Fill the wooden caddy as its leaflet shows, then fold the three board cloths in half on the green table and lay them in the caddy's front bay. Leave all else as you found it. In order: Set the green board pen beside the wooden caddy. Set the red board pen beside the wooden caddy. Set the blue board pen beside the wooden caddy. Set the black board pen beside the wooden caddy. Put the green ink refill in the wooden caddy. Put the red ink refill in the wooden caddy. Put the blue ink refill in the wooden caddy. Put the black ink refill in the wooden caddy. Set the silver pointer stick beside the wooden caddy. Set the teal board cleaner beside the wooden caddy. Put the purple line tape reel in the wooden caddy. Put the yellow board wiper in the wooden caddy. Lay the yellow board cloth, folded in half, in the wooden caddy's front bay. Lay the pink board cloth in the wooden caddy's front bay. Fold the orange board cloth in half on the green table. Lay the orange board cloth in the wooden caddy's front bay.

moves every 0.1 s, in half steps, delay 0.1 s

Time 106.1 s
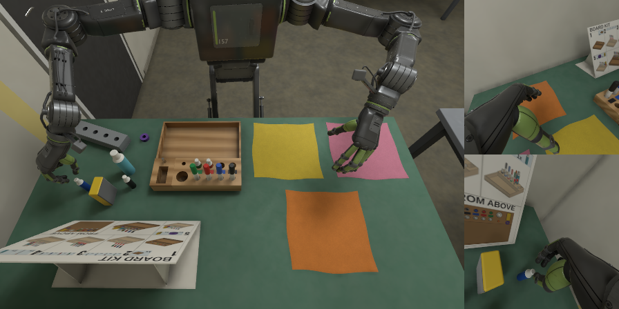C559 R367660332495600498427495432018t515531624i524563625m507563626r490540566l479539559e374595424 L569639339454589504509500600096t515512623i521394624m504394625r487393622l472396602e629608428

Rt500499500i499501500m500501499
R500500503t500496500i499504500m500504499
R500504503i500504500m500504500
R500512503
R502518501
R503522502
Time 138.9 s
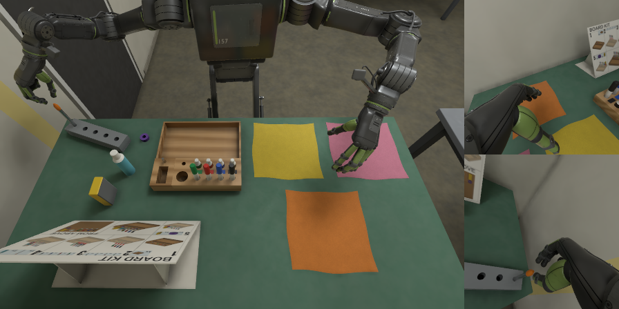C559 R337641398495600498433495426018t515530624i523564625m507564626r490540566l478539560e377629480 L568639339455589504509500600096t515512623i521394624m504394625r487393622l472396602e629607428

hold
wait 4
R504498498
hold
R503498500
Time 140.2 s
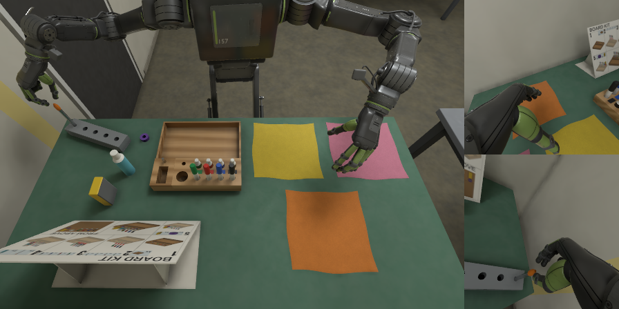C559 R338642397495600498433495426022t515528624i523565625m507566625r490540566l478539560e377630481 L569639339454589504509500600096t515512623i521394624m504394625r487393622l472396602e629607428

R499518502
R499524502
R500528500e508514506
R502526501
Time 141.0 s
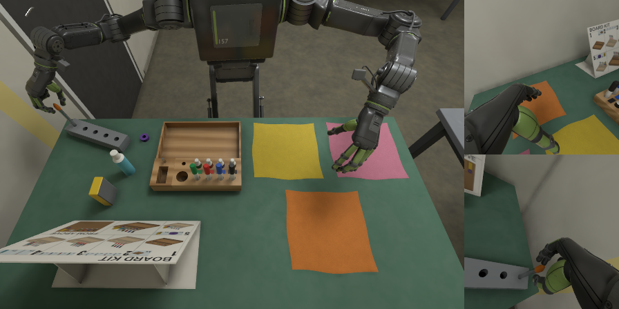C559 R337652398495600498433495426026t515526624i524567625m507567626r490540566l478539560e379633483 L569639339454589504509500600096t515512623i521394624m504394625r487393622l472396602e629607428

hold
R502498501
hold
Rt500505500i500495500m500494500
hold
Rt500505500i500495500m500494500
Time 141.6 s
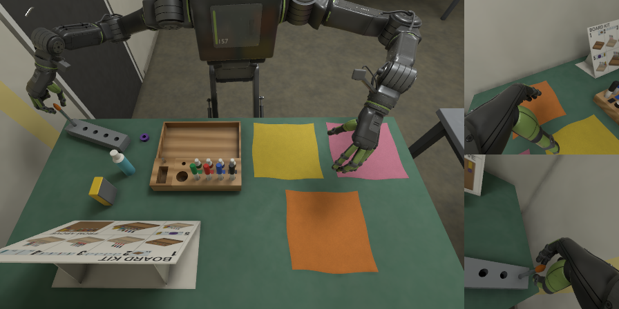C559 R337652398495600498433495426021t515529624i524565625m507565626r490540566l478539560e379633483 L569639339454589504509500600096t515512623i521394624m504394625r487393622l472396602e629607428

Rt500504500i500495500m500494500
Rt500504500i500495500m500494500
Rt500504500i500495500m500494500
Rt500499500i500494500m500499499
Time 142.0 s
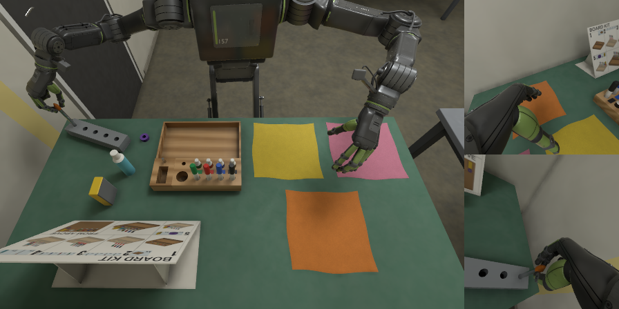C559 R337652398495600498433495426010t515533625i524559626m507558626r490540566l478539560e379633483 L569639339454589504509500600096t515512623i521394624m504394625r487393622l472396602e629607428

Ri500494500
Ri500494500
Rt501507498i500499499m500496499
Rt501513497i499498498m499494498r500500497l501501498
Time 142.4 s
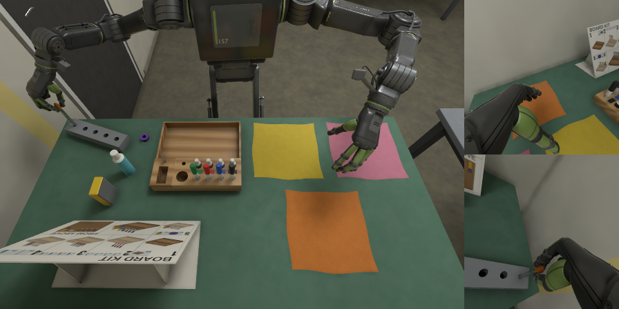C559 R337652398495600498433495426010t515531625i524553626m507558625r490540566l478539560e379633483 L569639339454589504509500600096t515512623i521394624m504394625r487393622l472396602e629607428

Rt501512497i499499498
Ri499497498r500500497l501500497
Rm500494498r500500497l501500498
Rr500500497l500500498
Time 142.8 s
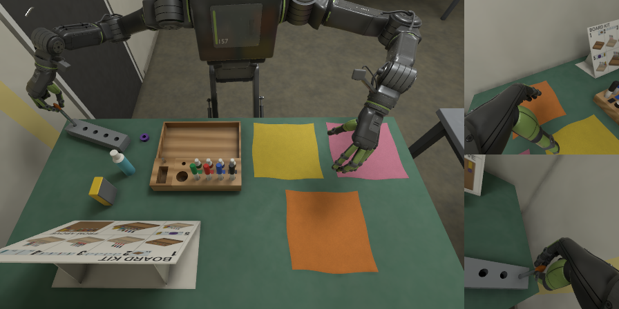C559 R337652398495600498433495426007t515534624i524554625m506557625r490540563l479539557e379633483 L569639339454589504509500600096t515512623i521394624m504394625r487393622l472396602e629607428

Rt500510497r500500497l500500498
hold
Rm500493497r500501497l500501498
R502492501t500511497l500501498
R502486501i499496499r500501498l500501498
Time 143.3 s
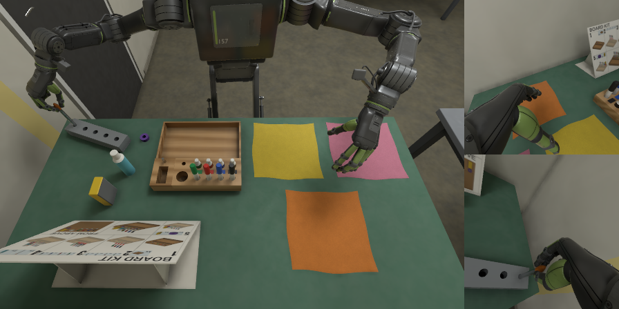C559 R337652398495600498433495426007t515534624i524554625m507557626r490541559l479540554e379633483 L569639339454589504509500600096t515512623i521394624m504394625r487393622l472396602e629607428

R503474500r500501498l500501498
R503464500m499492497
R501456498t500512496m499492496r500501499e491492486
R500452500r499501499
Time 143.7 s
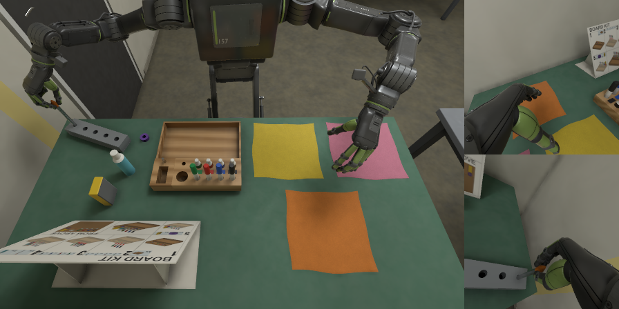C559 R337646398495600498433495426006t515534624i524554625m506557626r490542557l478541552e378631482 L568639339454589504509500600096t515512623i521394624m504394625r487393622l472396602e629607428

R502450501
R503448500r500501499
R507450498t500513496m499491496
R512452497
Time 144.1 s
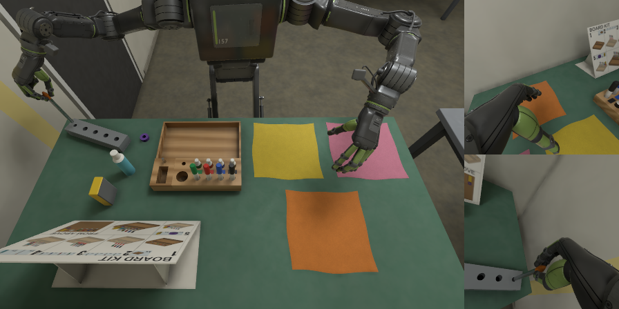C559 R337637398495600498433495426006t516534624i524554625m506557626r490542556l478541551e376628479 L568639339455589504509500600096t515512623i521394624m504394625r487393622l472396602e629607428

R522458494e490488483
R534466488e491492481
R557474480e492490484
R577484472500502500500e492486484
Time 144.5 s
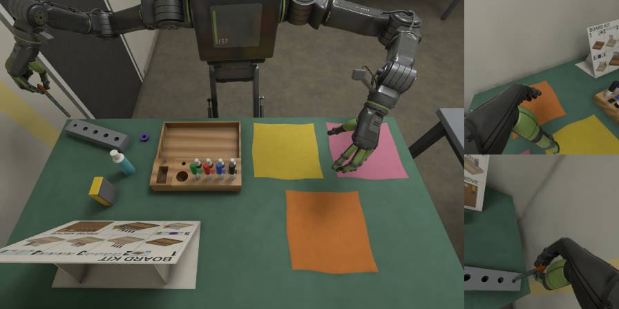C559 R342628396495600498433495426006t516534624i524554625m505556626r490543556l478541551e373625476 L568639339455589504509500600096t515512623i521394624m504394625r487393622l472396602e629607428

R587492469e490482483
R589498466500502500500e488478479
R591500467e487476471
R591498467e487470461
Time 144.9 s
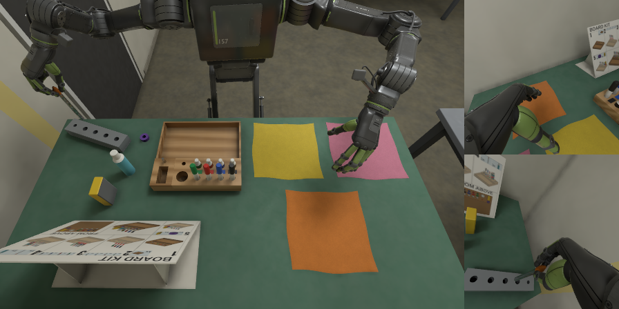C559 R360626389494600498432494427006t516534624i524554625m505557626r490543556l478541551e371621472 L569640339455589504509500600096t515512623i521394624m504394625r487393622l472396602e629607428

R591498467501502498500
R591498467t499512496m500491495
R592500465
R589498466500502500500
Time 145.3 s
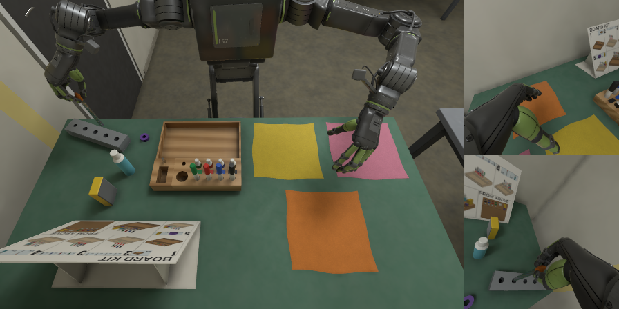C559 R380626382494600498431495427006t516534624i524554625m505556625r490543556l478541551e368612462 L569639339455589504509500600096t515512623i521394624m504394625r487393622l472396602e629607428

R589498466500504500500
R590498464500506500500
R589498463498512499500
R587498462498518499500e532418395
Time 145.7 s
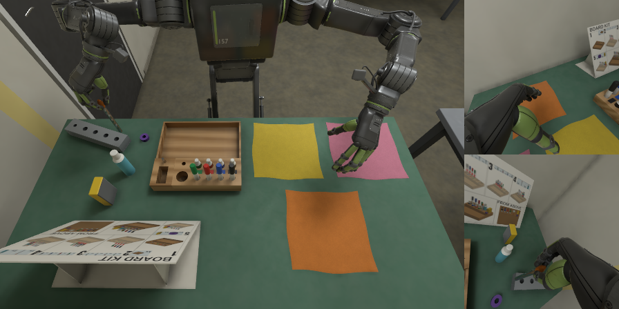C559 R400626374494600499430495429006t515534624i524554625m506556625r490543556l478541551e368597445 L569639339455589504509500600096t515512623i521394624m504394625r487393622l472396602e629607428

R587498462500522500500e547418388
R588496460500522500500e561424389
R588498460498522499500e577424398
R587498459498524499500e589418411
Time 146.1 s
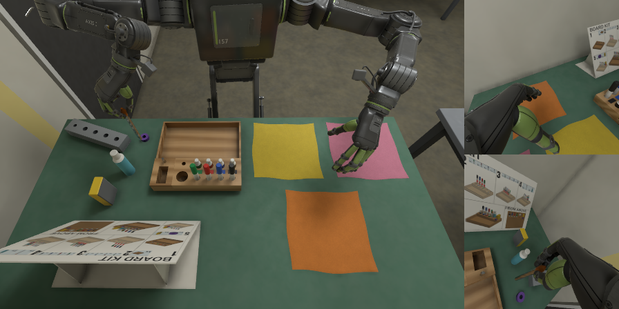C559 R420627365493600500420494441006t515534624i524554625m506556625r490543556l478541551e378580421 L569639339455589504509500600096t515512623i521394624m504394625r487393622l472396602e629607428

R585496461498524499500t498512496e599432419
R585496461500524500500e603444426
R579498463500524500500e601460435
R572500466498524499500e595470448
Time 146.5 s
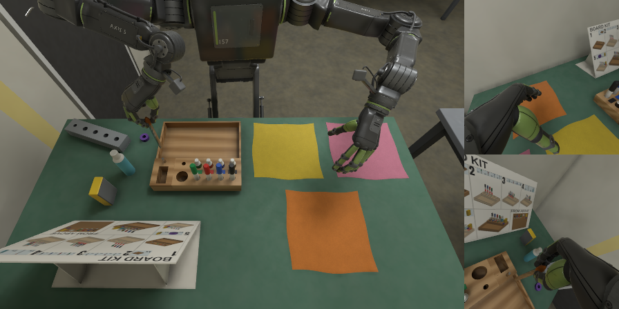C559 R439627356493600501410494456006t515534624i524554625m506556625r490543556l478541551e399565403 L569640339454589504509500600096t515512623i521394624m504394625r487393622l472396602e629607428

R557516472498518499500e581482460
R544530480498508499500e561500468
R523540489
R507544498500500500500
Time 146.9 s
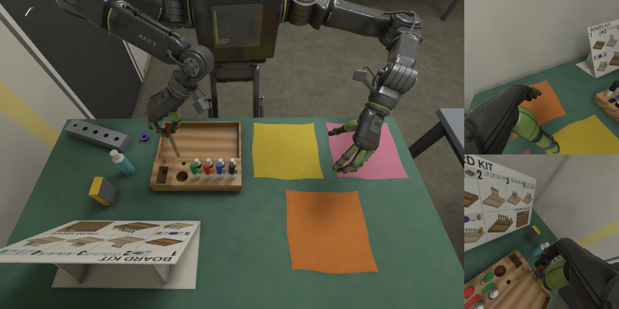C559 R454632349494600501405494469006t515534624i524554625m506557625r490543556l478541551e418562392 L569640339454589504509500600096t515512623i521394624m504394625r487393622l472396602e629607428

R499534502
R498522503
hold
R499500502
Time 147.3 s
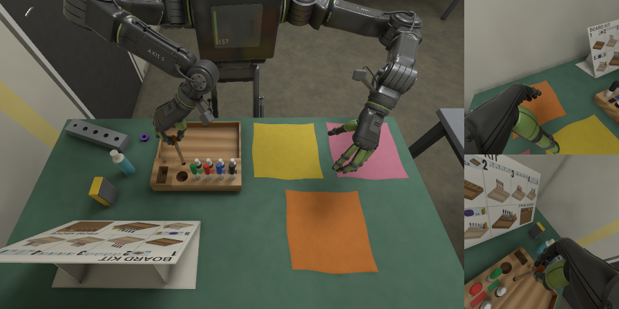C559 R454638349493600501405494469006t515534624i524554625m506557625r490543556l478541551e419565390 L569640339454589504509500600096t515512623i521394624m504394625r487393622l472396602e629607428

hold
hold
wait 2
R495498504
R494498505
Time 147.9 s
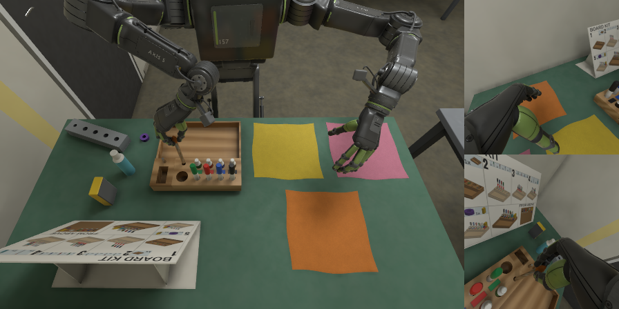C559 R454639349493600501405494469006t515534624i524554625m506557625r490543556l478541551e419565390 L569640339454589504509500600096t515512623i521394624m504394625r487393622l472396602e629607428

R495498504
hold
hold
R497500500498500499500
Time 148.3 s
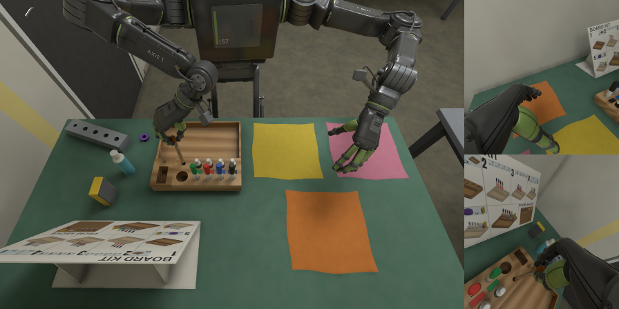C559 R453639349493600501405494469006t515534624i524554625m506557625r490543556l478541551e418565390 L569640339454589504509500600096t515512623i521394624m504394625r487393622l472396602e629607428

R494502501498500496500
R494504501498500496500
R496504502498500496500
hold
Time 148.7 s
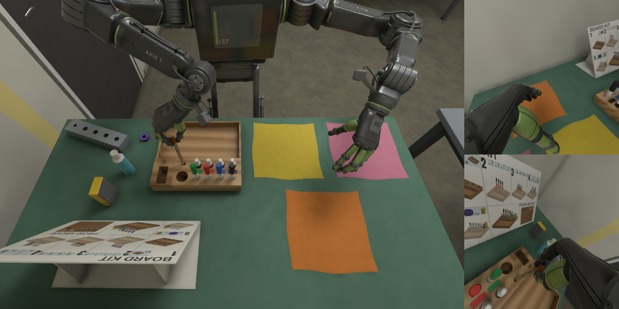C559 R453639349496600500405496469006t515534624i524554625m506557625r490543556l478541551e417565391 L569640339454589504509500600096t515512623i521394624m504394625r487393622l472396602e629607428

hold
hold
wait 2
R499500502
R499504502
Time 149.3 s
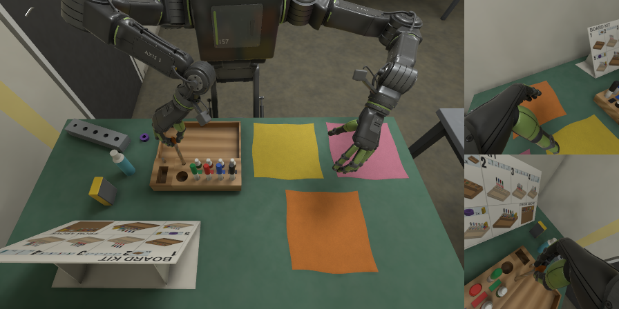C559 R453640349496600500405496469006t515534624i524554625m506557625r490543556l478541551e417566391 L569640339454589504509500600096t515512623i521394624m504394625r487393622l472396602e629607428

R496506502
R496510502
R498514503
R499516502
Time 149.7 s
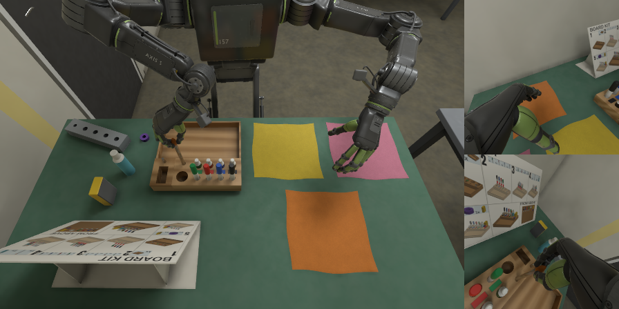C559 R453642349496600500405496469006t515534624i524554625m506557625r490543556l478541551e417566390 L569640339454589504509500600096t515512623i521394624m504394625r487393622l472396602e629607428

R499518502
R499518502
R498518503
R498516503
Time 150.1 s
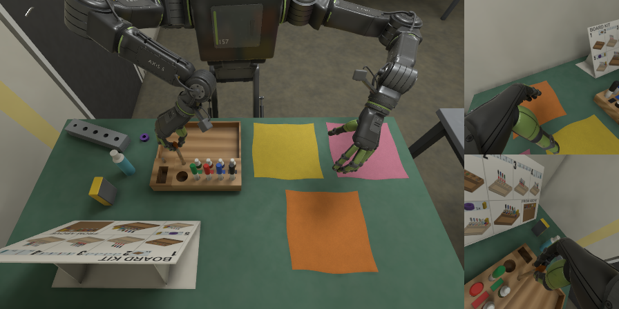C559 R453646349496600500405496469006t515534624i524554625m506557625r490543556l478541551e417569389 L569640339454589504509500600096t515512623i521394624m504394625r487393622l472396602e629607428

R498514503
R497510500
R497506500
R499504502
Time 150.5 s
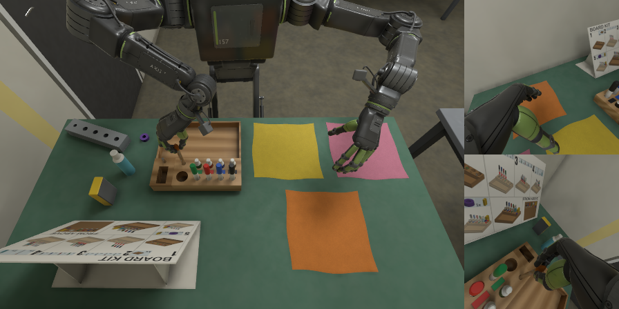C559 R453649349496600500405496469006t515534624i524554625m506557625r490543556l478541551e417570388 L569640339454589504509500600096t515512623i521394624m504394625r487393622l472396602e629607428

Re506496499
hold
hold
hold
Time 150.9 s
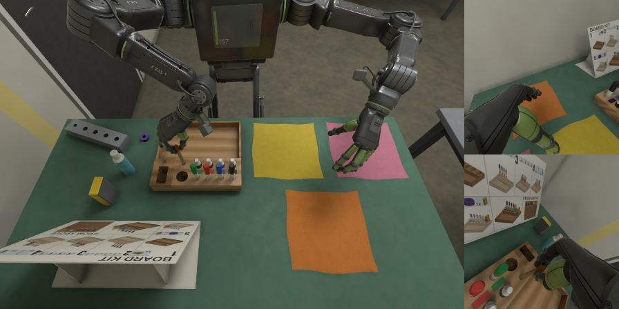C559 R453650349496600500405496469006t515534624i524554625m506557625r490543556l478541551e418570388 L569640339454589504509500600096t515512623i521394624m504394625r487393622l472396602e629607428

Rt499506498i499498499m500495498
Rt501500500i500499500m500499500
Rt500498500i500502500m500502500
Rt500496500i500505500m500504500
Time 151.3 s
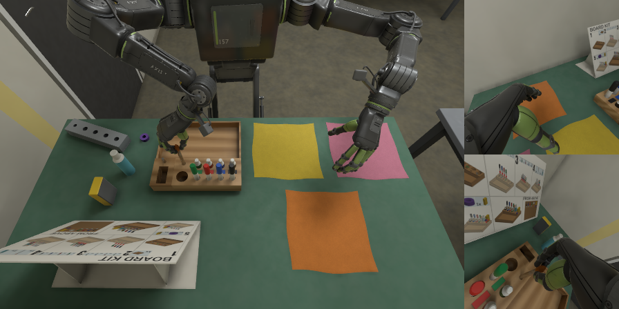C559 R453650349496600500405496469008t515533624i524554625m506557626r490543556l478541551e418570388 L569640339454589504509500600096t515512623i521394624m504394625r487393622l472396602e629607428

Rt500493500i500513501m500509500r500499502l500499501
Ri500511500m500508500r500497503l500499504
Rt500498500i500507500r500498506l500499503
Rr500499504l501499505
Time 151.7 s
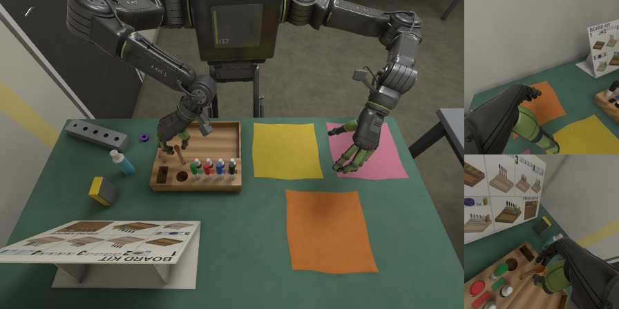C559 R453650349496600500405496469024t515526625i524566625m506566625r490541558l478540554e418570388 L569640339454589504509500600096t515512623i521394624m504394625r487393622l472396602e629607428

Rl501499504
Rr500500502l501499504
Rr500500502l500500502
Rr500500502
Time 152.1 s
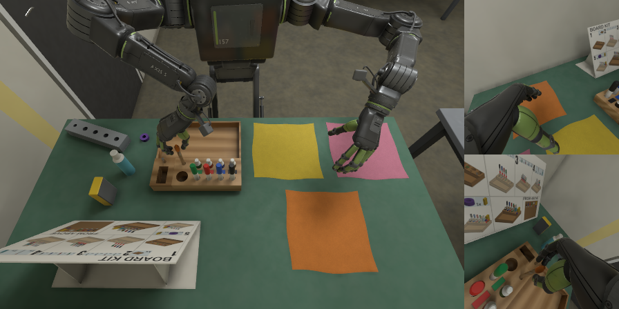C559 R453650349496600500405496469024t515527624i524566625m506567625r490540562l479539558e418570388 L569640339454589504509500600096t515512623i521394624m504394625r487393622l472396602e629607428

Rr500500502l500500501
Rt500499500i500501500m501501500r500500502
R496494502t500490500i500510500m501510500r500500502
R496486502
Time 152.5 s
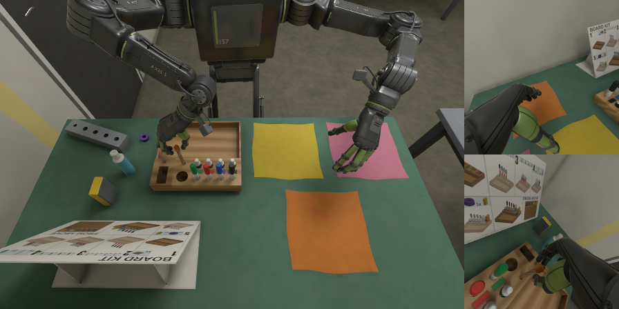C559 R453650349496600500405496469026t515526624i524567625m506567625r490540565l478539560e418570388 L569640339454589504509500600096t515512623i521394624m504394625r487393622l472396602e629607428

R499472502m500507500
R499458502
R495446504
R488440503
